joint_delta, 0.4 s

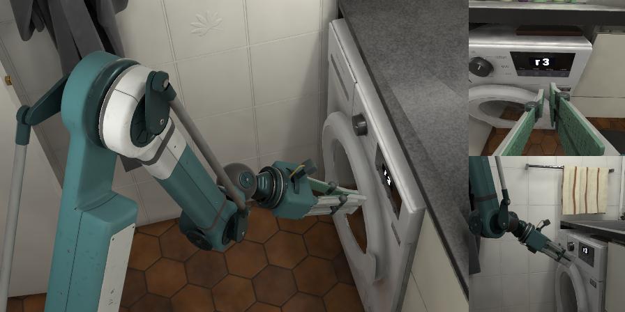R joints -4 36 164 -48 56 -116, 801 -139 762, 59 -58 -56, -70 -71 0, 12. Torso joints 28. Camera -56 -512 2229, 46 37 -81, 54 -84 -8

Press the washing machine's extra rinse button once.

R473459488489519520558
